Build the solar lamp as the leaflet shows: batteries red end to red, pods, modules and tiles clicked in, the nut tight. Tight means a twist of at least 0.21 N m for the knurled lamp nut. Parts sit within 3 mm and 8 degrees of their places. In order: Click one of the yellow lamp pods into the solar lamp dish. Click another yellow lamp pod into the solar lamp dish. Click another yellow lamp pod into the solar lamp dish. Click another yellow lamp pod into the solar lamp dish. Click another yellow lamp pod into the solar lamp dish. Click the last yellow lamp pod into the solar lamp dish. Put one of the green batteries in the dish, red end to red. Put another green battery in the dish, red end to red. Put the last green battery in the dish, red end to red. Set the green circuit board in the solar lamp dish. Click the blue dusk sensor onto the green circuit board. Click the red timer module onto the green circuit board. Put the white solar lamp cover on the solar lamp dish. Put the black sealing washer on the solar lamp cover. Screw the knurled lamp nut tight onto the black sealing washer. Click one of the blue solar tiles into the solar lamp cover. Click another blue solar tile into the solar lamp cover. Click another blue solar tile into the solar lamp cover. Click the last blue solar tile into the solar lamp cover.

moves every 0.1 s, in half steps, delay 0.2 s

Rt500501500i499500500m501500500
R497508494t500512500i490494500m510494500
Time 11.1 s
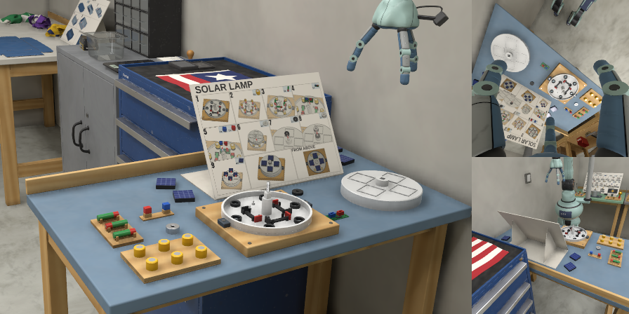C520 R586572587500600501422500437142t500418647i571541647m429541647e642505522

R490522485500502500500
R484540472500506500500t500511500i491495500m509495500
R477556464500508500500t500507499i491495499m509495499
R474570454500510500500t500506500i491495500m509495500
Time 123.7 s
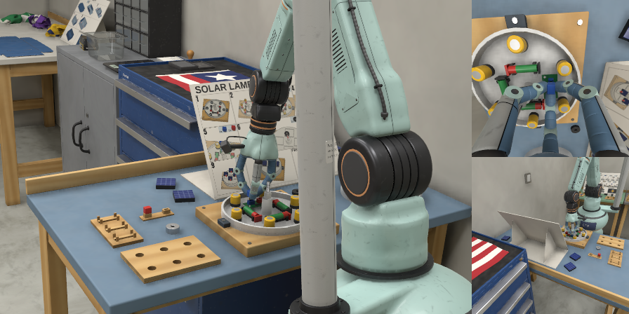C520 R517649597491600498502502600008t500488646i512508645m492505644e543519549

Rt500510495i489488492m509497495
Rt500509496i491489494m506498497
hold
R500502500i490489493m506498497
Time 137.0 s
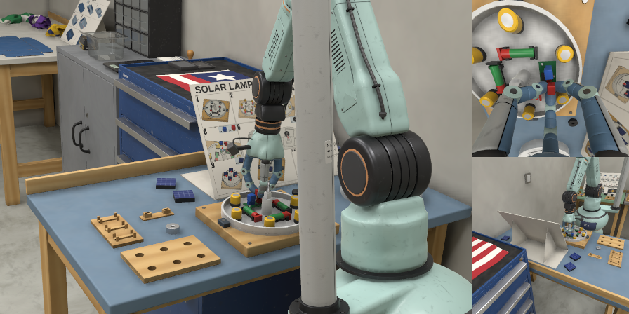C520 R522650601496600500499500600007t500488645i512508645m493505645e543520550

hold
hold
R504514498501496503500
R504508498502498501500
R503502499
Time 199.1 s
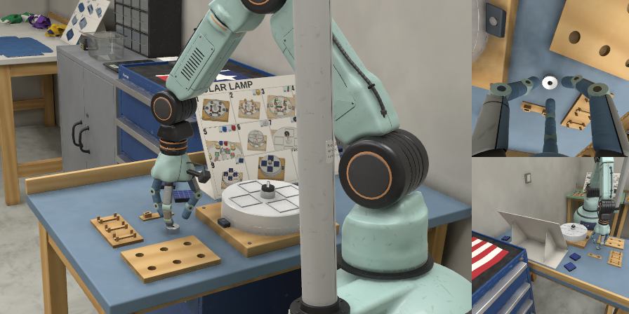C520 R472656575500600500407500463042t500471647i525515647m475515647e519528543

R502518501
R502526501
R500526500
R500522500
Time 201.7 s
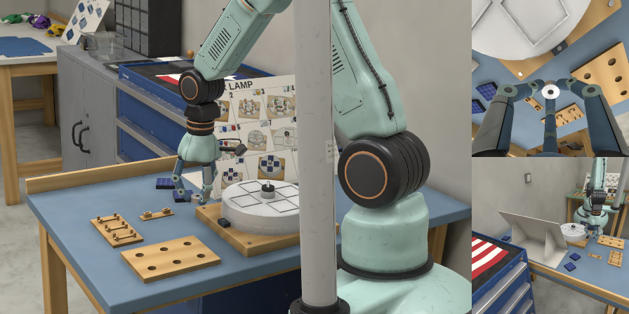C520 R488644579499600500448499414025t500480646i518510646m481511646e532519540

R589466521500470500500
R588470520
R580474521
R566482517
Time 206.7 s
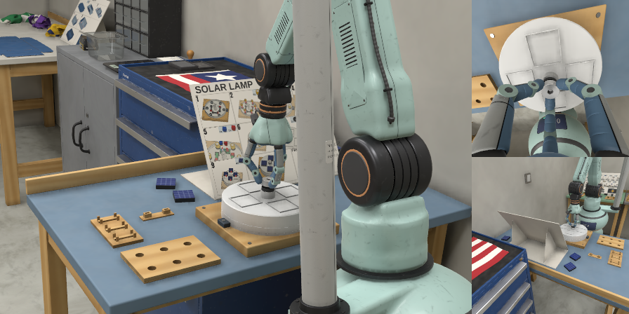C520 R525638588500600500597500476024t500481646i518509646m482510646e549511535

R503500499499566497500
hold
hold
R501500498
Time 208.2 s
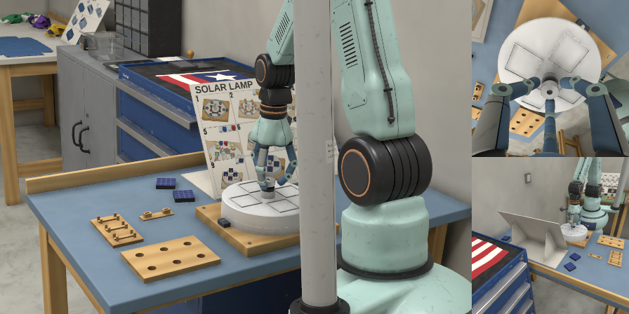C520 R526638588500600500558500418038t500473647i523513646m476513646e549511535

R500500500500450500500
R500500500500406500500
R500500500499386502500
R500500500499382502500
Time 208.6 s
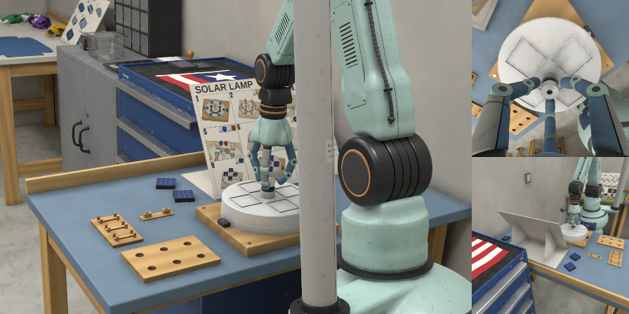C520 R526638588500600500570500429038t500473647i523513646m476513646e549511535

R500500500501380503500
R500500500502380501500
R500500500500382500500
R500500500500382500500
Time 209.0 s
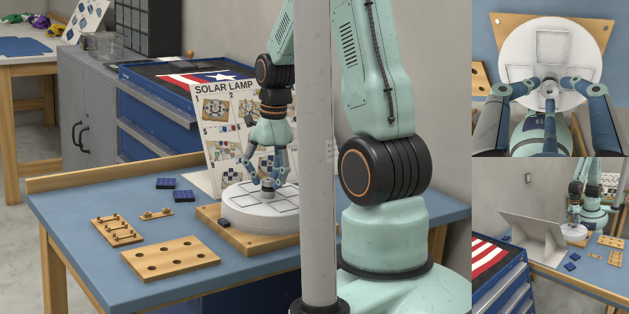C520 R525638588500600500600500508038t500473647i523513646m476513646e549511535

R500500500499382502500
R500500500499382502500
R500500500500380500500
R500500500500382500500
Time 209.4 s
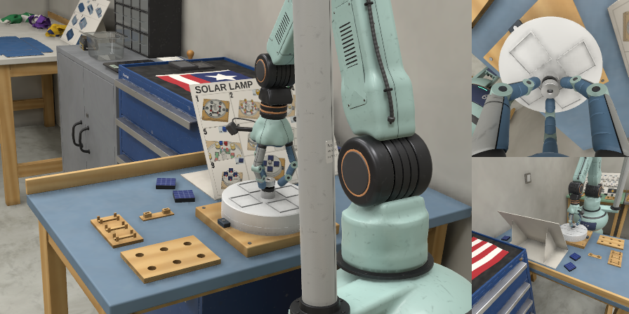C520 R525638588500600500546500589038t500473647i523513646m476513646e549511535

R500500500500380500500
R500500500500382500500
R500500500499382502500
R500500500499380502500
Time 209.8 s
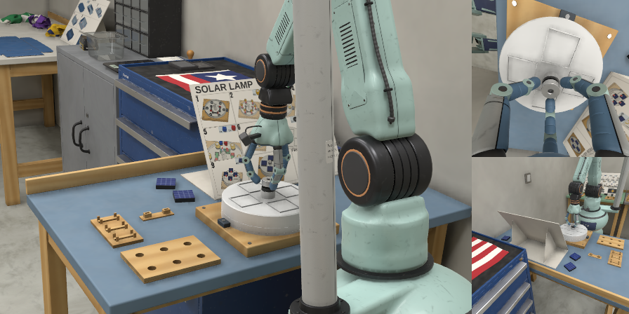C520 R525638588500600500471500596038t500473647i523513646m476513646e549511535

R500500500500382500500
R500500500500382500500
R500500500500382500500
R500500500500382500500
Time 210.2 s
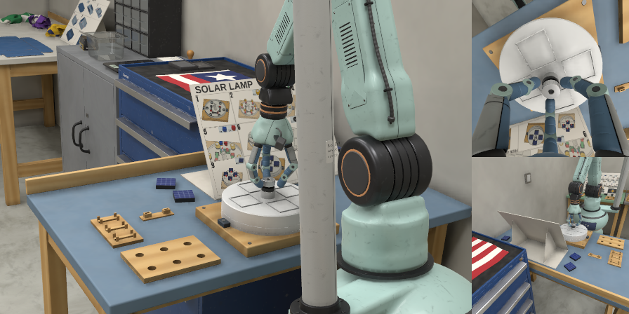C520 R526638588500600500403500526038t500473647i523513646m476513646e549511535

R500500500500382500500
R500500500499380502500
R500500500499380502500
R500500500502380501500
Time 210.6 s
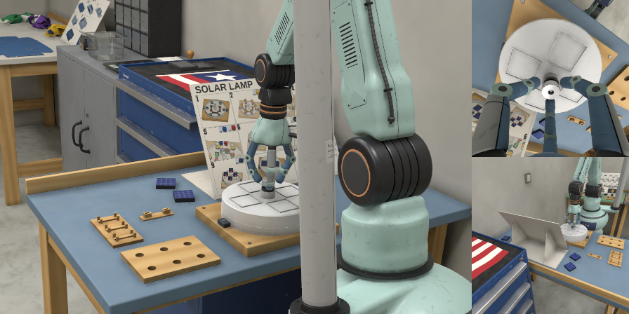C520 R526638588500600500419500442038t500473647i523513646m476513646e549511535

R500500500502382501500
R500500500500390500500t500505500i496498500m504498500
R500500500500430500500
Rt500505500m504498500
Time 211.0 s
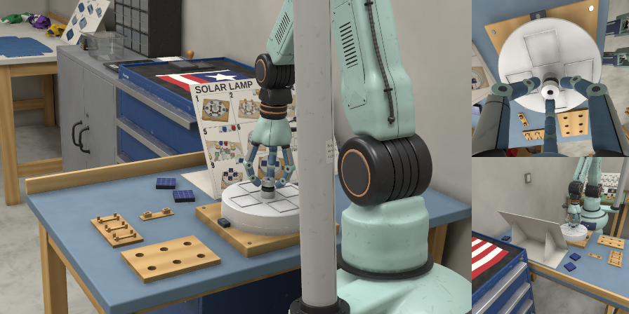C520 R526638588500600500494500400038t500473647i523513646m476513646e549511535

Rt500505500i496498500m504498500
R500500500500500500500t500505500i496498500m504498500
Rt500500499m501500500
Rt500502499i499500500m502499499
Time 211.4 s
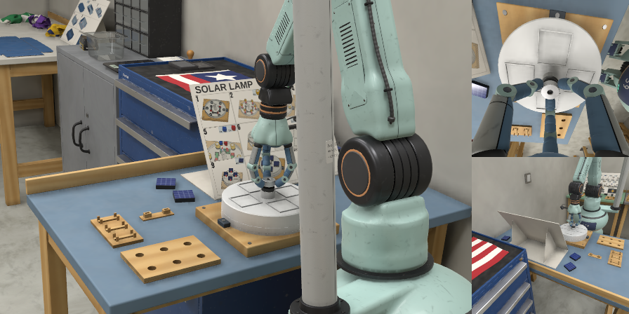C520 R525638588500600500515500401028t500479647i519511646m480511647e549511535

Rt500507497i493496497m509495496
R500500500t500513495i487492493m516491492
Rm515491493
R500500500500508500500m514491493
R500500500500550500500m513491493
R500498500500594500500i488494494
R500498500500616500500t500512495i486494493m514490493
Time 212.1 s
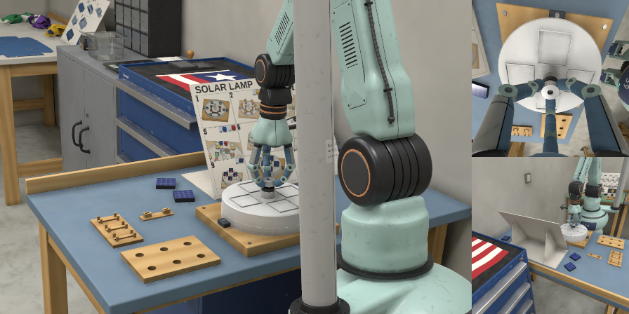C520 R525638588500600500512500401025t500480646i517509646m482511646e549511535

R500500500500620500500t500513494i484493492m516489491
R500500500500618500500t500515493i483492491m517488490
R500500500498618499500i482491490m518487489
R499500502498620499500
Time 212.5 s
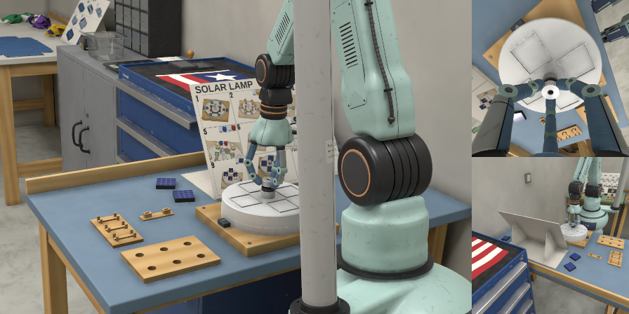C520 R525638588500600500438500421025t500481646i517510646m482511646e549511535

R499498502500620500500
R499498502501618498500
R501498503501620498500
R501498503500620500500
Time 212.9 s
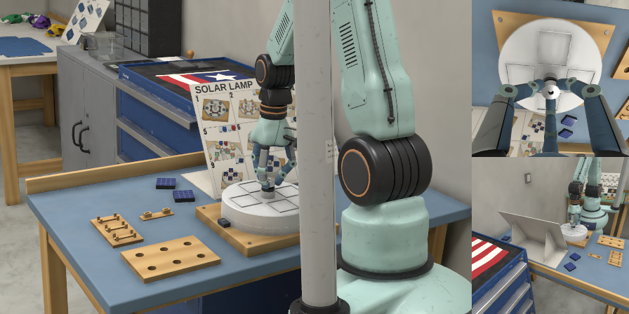C520 R525638588500600500400500498024t500481646i518509646m482511646e549511535

R501498503500618500500
R501498503500620500500
R501500503500620500500i480492490m517487490
R502498501500618500500
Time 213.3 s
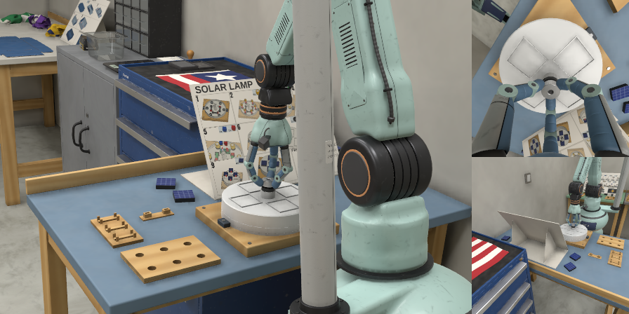C520 R525638588500600500428500569024t500481646i518509646m482511646e549511535

R502498501501618498500
R502500501501620498500
R503498502500620500500
R503498502500618500500
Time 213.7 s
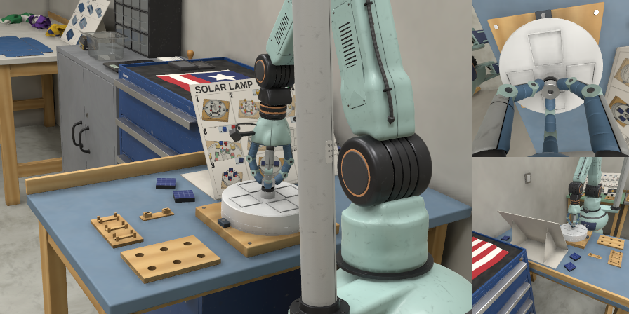C520 R525638588500600500509500600024t500480646i517510646m482510646e549511535

R502500501501618498500
R503498499501620498500
R503498499500620500500i483491490
R503500499500618500500
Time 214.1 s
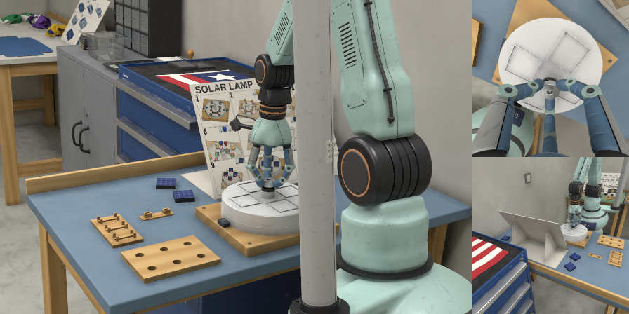C520 R525638588500600500589500546024t500480646i516510646m481509646e548511535

R503500499500618500500
R501498498498618499500
R501498498498612499500i484490491m519490490
R500500500501570498500
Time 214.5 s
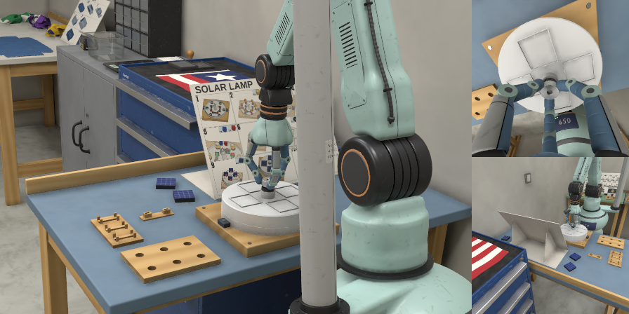C520 R525638588499600500591501459024t500480646i516510645m481509646e549511535

R500498500501526498500
hold
hold
Rt500512495i488492493m515492493
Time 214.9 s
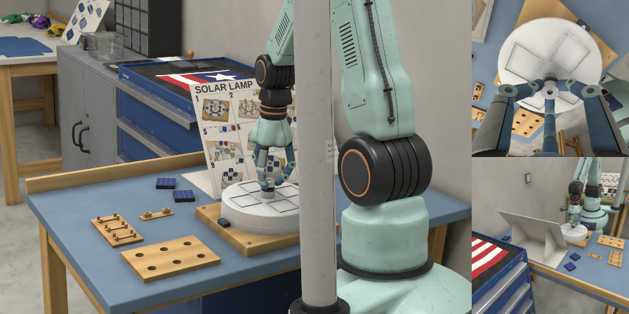C520 R525638588500600500558500418024t500480646i516510646m481509646e549511535

Rt500504498i496497498m505497498
Rt500499500i501500500m499500500
Rt500497500i503501500m497501500
Rt500495500i504502500m496502500
Rt500494500i505503500m496503500
Rt500496500m498503500
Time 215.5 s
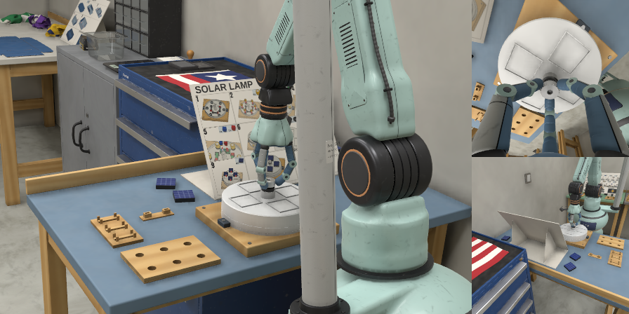C520 R525638588500600500558500418029t500478647i518511646m479511647e549511535

Rm499502500
hold
hold
R500500500500492500500
R500500500500450500500
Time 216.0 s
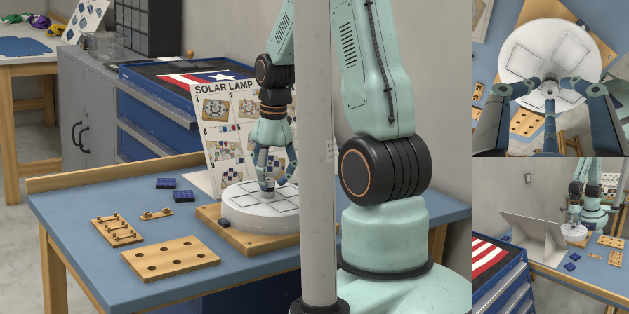C520 R525638588500600500558500418038t500473647i523514646m476513647e549511535

R500500500500406500500
R500500500499386502500
R500500500499382502500
R500500500500380500500
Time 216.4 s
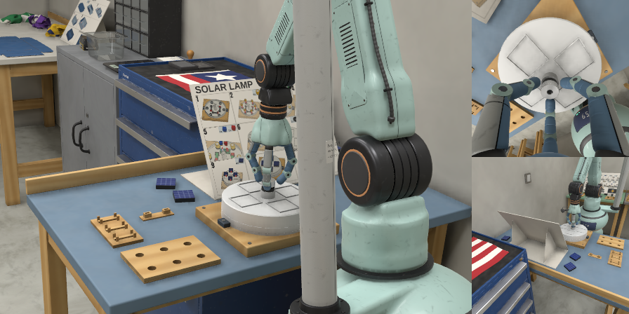C520 R525638588500600500583500444038t500473647i523514646m476514647e549511535

R500500500500380500500
R500500500499380502500
R500500500499382502500
R500500500502380501500
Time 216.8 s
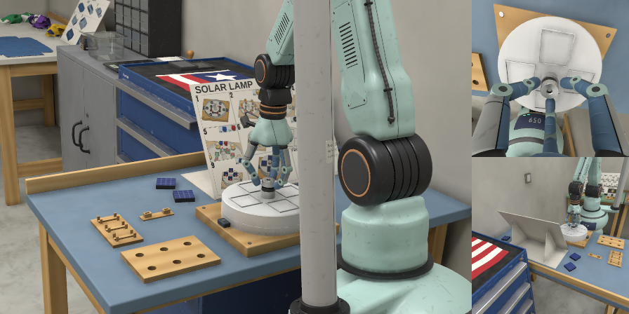C520 R525638588500600500595500530038t500473647i523514646m476514647e549511535

R500500500502382501500
R500500500500382500500
R500500500498380499500
R500500500499380502500
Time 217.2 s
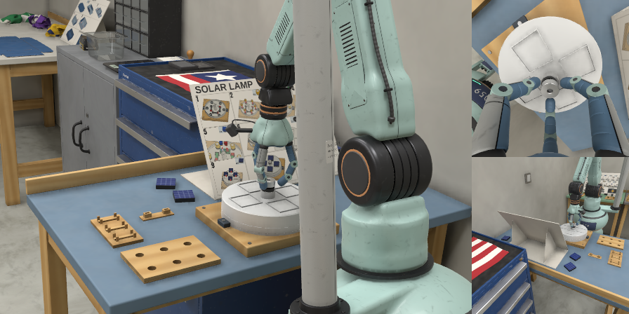C520 R525638588500600501537499593038t500473647i523514646m476514647e549511535

R500500500499382502500
R500500500500382500500
R500500500500382500500
R500500500500382500500
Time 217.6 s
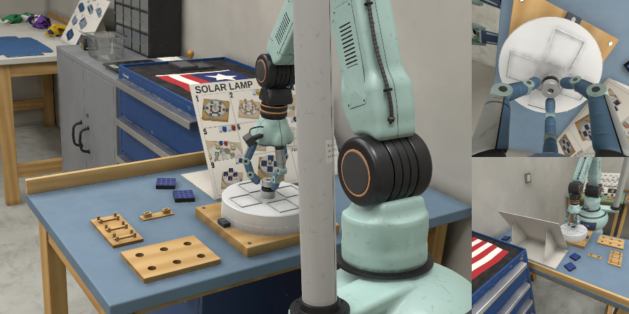C520 R525638588500600500450500587038t500473647i523514646m476514647e549511535

R500500500500382500500
R500500500500382500500
R500500500500382500500
R500500500500380500500
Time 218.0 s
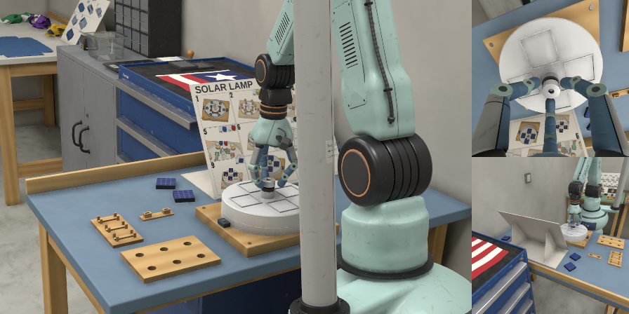C520 R526638588500600500401500516038t500473647i523514646m476514647e549511535

R500500500499380502500
R500500500499380502500
R500500500502382501500
R500500500502382501500
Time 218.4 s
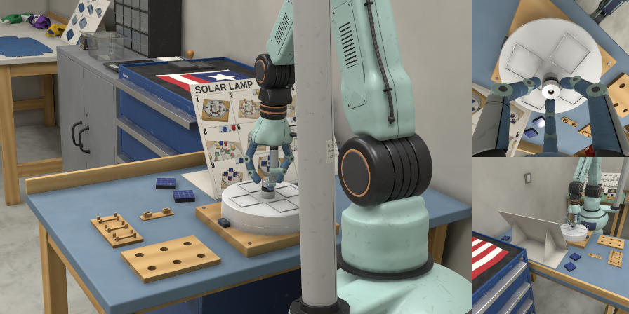C520 R525638588500600500426500433038t500473647i523514646m476514647e549511535

R500500500500390500500t500505500i497498501m505497500
R500500500500430500500
Rt500505500i497497500
Rt500505500i495497500m505497500
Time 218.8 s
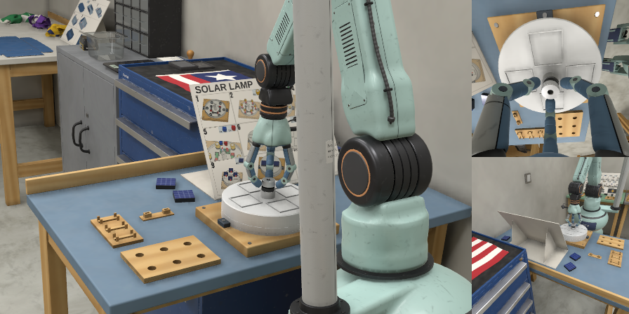C520 R526638588500600500504500400037t500474647i523514646m477513647e549511535

Rt500505500i495497500m501500500
R500500500500500500500t500501500
Rt500502499i498499499m504498498
Rt500507497i491495495m511493495
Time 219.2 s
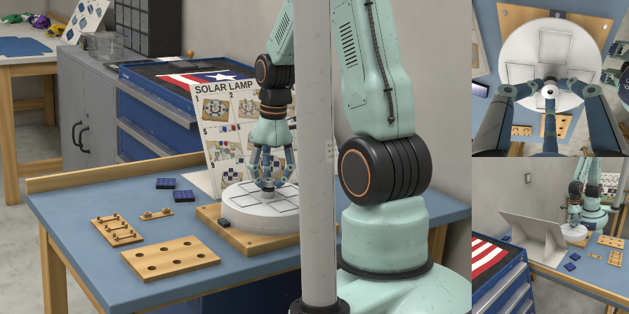C520 R525638588500600500514500401027t500479647i518511647m481511648e549511535

Rt500512495i486492492m517490492
Rt500512495
R500500500500508500500
R500500500500550500500t500512495i486492493
R500500500500594500500
R500500500500614500500t500513494i484492492m516490492
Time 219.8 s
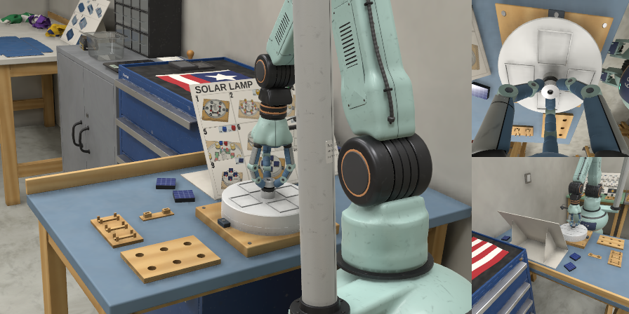C520 R525638588500600500507500400024t500480647i517510646m482511647e549511535

R500500500498618499500t500514493i482491490m518488490
R500500500498620499500t500516492i481490489m519487489
R500500500500620500500
R500500500501620498500t500515493
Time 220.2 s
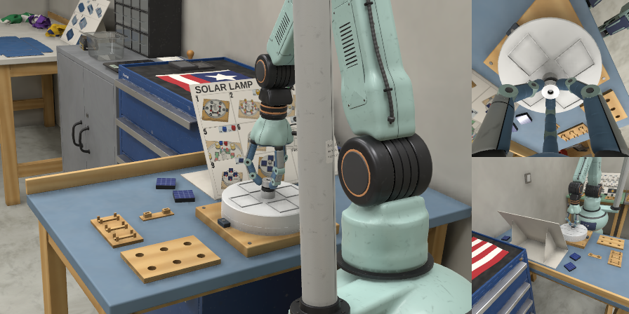C520 R525638588500600500439500421024t500481646i517510646m482511647e549511535

R500500500501618498500
R499500502500618500500
R501500503500618500500
R501500503500618500500
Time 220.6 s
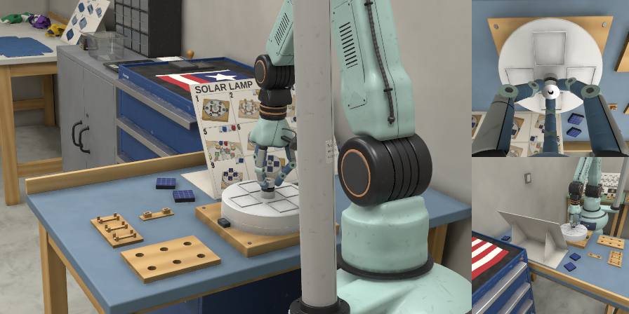C520 R525638588500600501400500510023t500481646i517510646m483510647e549511535

R502500501500618500500
R502500501500620500500
R501500503500620500500
R502500501500620500500
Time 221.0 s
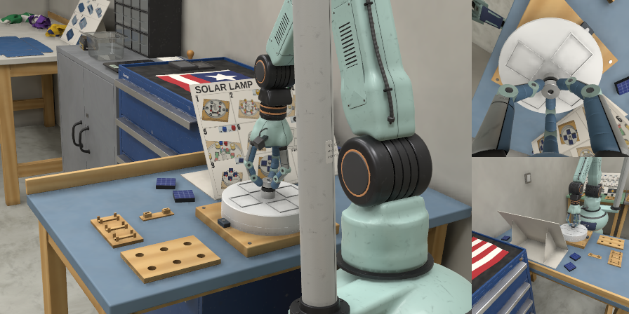C520 R525638588500600500445500583023t500481646i518509646m483511647e549511535

R502500501500618500500
R502500501500620500500
R502500501500618500500i480491489m517487490
R502500501500620500500
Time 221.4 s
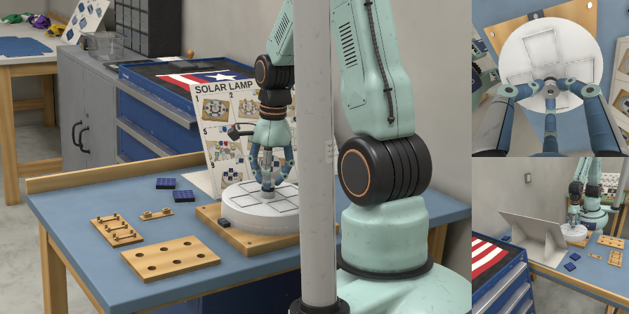C520 R525638588500600500531500595023t500481646i518509646m483510647e549511535

R502500501500620500500
R502500501498618499500
R502500501498618499500
R503500499501618498500
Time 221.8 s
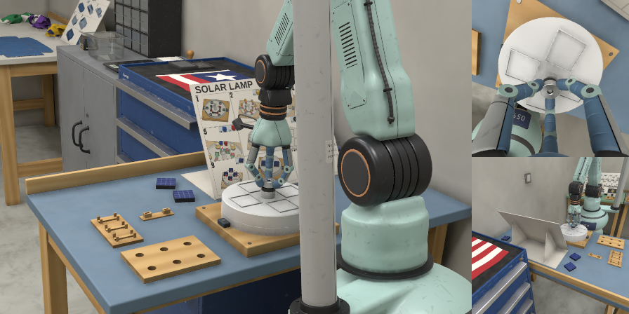C520 R525638588500600500594500535023t500480647i517509646m482509647e549511535

R503500499501620498500
R501500498500620500500
R500500500500612500500
R500500500501570498500
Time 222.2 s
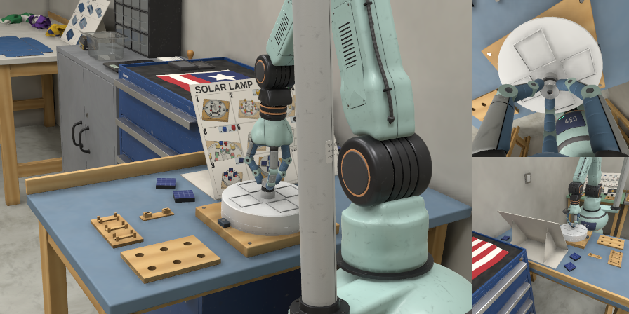C520 R525638588500600500592500460023t500480647i516509646m482509647e549511536

R500500500501524498500
R500500500500504500500
hold
hold
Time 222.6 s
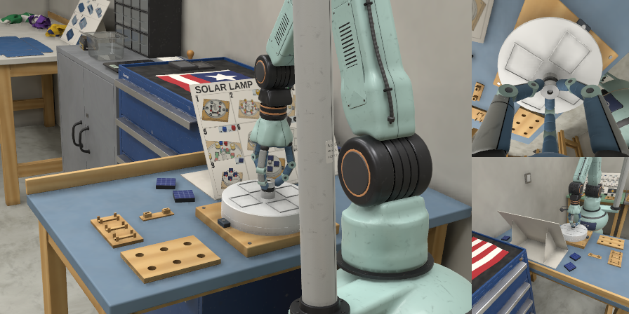C520 R525638588500600500558500418023t500480646i516510646m482509647e549511535

Rt500512494i486492493m515491492
Rt500504498i495497498m505497498
Rt500499500i501501500m499500500
Rt500497500i503502500m497501500
Rt500495500i504502500m496502500
Rt500494500i506503500m495504500
Rm497503500
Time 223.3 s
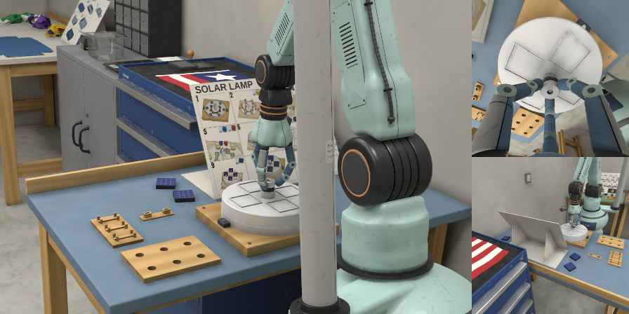C520 R525638588500600500558500418028t500478647i518511646m480510647e549511535

Rt500498500i503501500
hold
hold
R500500500500492500500
R500500500500450500500
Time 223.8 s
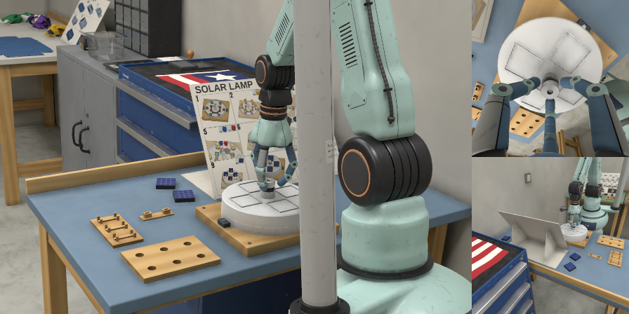C520 R525638588500600500558500419038t500473647i523513646m476513647e549511536

R500500500500406500500
R500500500500388500500
R500500500500382500500
R500500500499382502500
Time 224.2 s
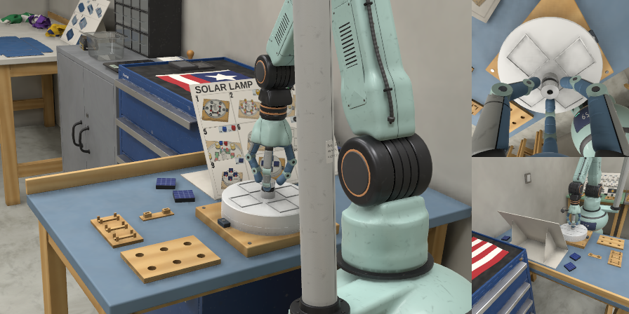C520 R525638588500600500583500445038t500473647i523513646m476513647e548511536

R500500500499382502500
R502500501500382500500
R500500500500380500500
R500500500499380502500
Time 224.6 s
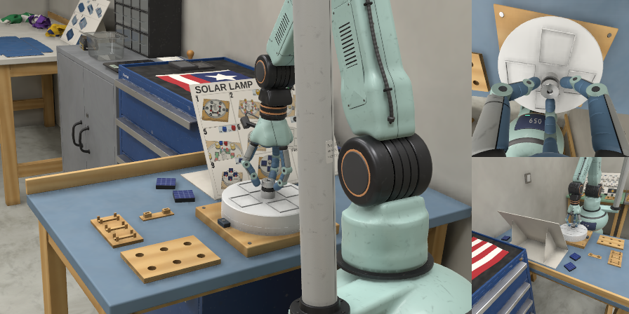C520 R525638588500600500596500530038t500473647i523513646m476513647e548511536

R500500500499382502500
R500500500500382500500
R500500500500380500500
R500500500500382500500
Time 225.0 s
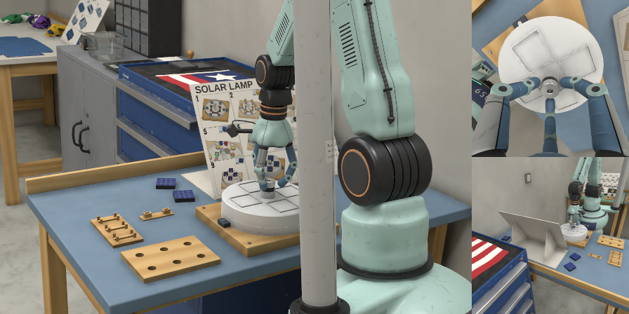C520 R525638588500600500537500593038t500473647i523513646m476513647e548511536

R500500500499382502500
R500500500499380502500
R500500500500380500500
R500500500500380500500
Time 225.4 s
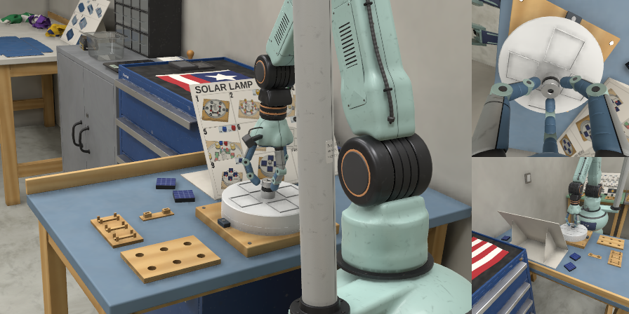C520 R525638588500600500451500587038t500473647i523513646m476513647e548511536

R500500500500382500500
R500500500499380502500
R500500500499382502500
R500500500502382501500
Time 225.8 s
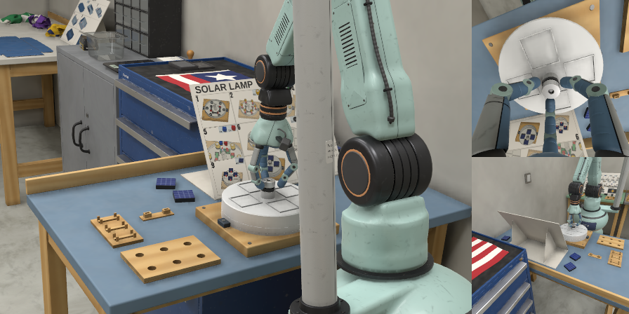C520 R526638588500600500401500515038t500473647i523513646m476513647e548511536

R500500500502380501500
R500500500500382500500
R500500500500382500500
R500500500500382500500
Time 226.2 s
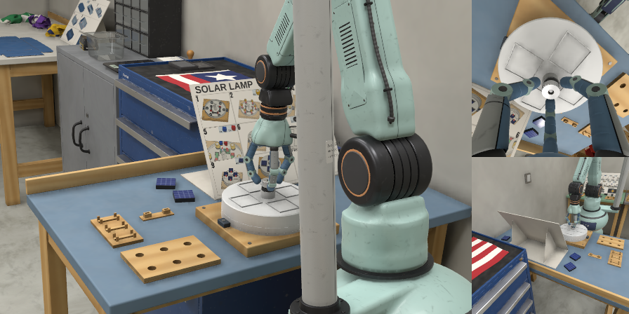C520 R525638588500600500426500433038t500473647i523513646m476513647e549511536

R500500500500388500500t500505500i496498500m505497499
R500500500500432500500
R500500500500476500500t500505500i496498500m505497500
Rt500505500i496498500m504498500
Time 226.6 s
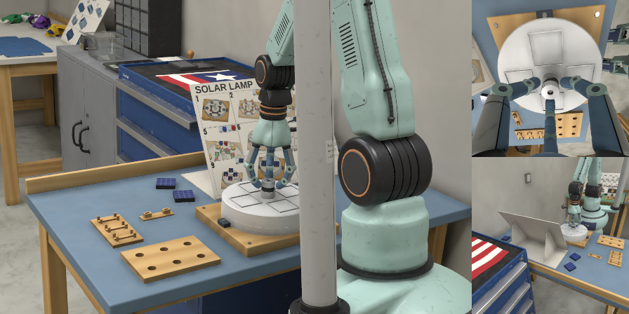C520 R525638588500600500504500400037t500474647i523513646m477513647e548511536

Rt500505500i496498500m500501500
Rt500503500i496498500m500501500
Rt500501499i499500499m502499499
Rt500507497i493496496m510494496
Rt500511495i487492493m516490493
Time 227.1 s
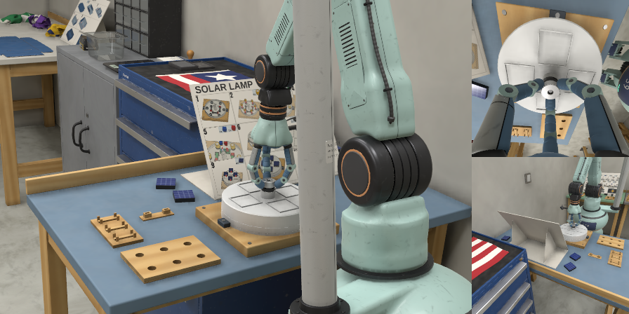C520 R525638588500600500514500401027t500480647i518510647m480511647e548511536

Rt500512495m515491493
R500498500500508500500
R500498500500548500500
R500500500500594500500
R500500500500616500500t500512494i486493493m514490492
